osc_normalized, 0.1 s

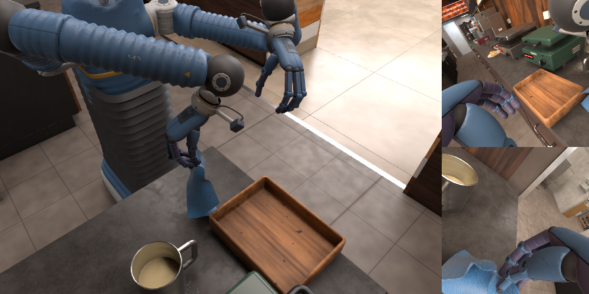R 822 -180 1060, 1 4 -100, -41 -91 -4, 2, tips 15 26 144, 23 43 142, 7 45 142, -10 42 138. L 846 62 1137, 2 -38 -92, -98 16 -9, 79, tips 15 6 142, 23 -88 142, 6 -88 142, -10 -88 137. Camera 1292 -465 1651, -55 44 -71, 65 76 -2

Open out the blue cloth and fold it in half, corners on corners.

[-0.037, -0.049, 0.105, 0.001, -0.001, 0.097, 1.00, -0.004, 0.006, 0.000, 0.000, 0.000, 0.000, 0.000, 0.000, 0.000, 0.000, 0.000, 0.000, -0.013, -0.079, 0.016, -0.087, -0.007, -0.055, -0.14, -0.001, -0.024, 0.004, 0.000, 0.022, 0.000, 0.000, 0.024, 0.000, 0.000, 0.018, 0.000]
